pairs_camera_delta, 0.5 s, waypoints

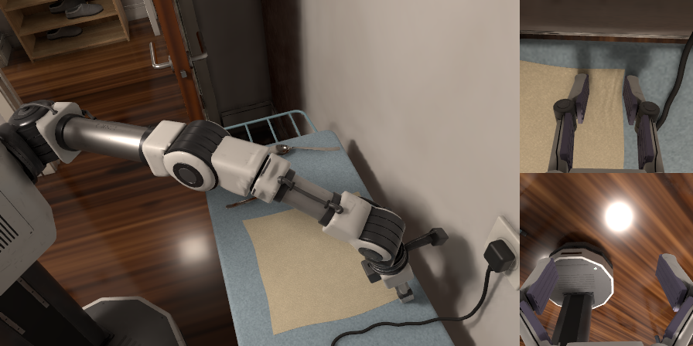R -145 613 555, 11 67 74, -51 67 -53, 96. L 273 218 852, 39 56 73, 24 71 -67, 36. Camera 1701, -11 -67 -74

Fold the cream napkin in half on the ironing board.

R: position x=+0 y=+1 z=+0 | L: position x=-1 y=-3 z=+9 rotation rx=-0.5 ry=-0.1 rz=+0.2 grip=-25
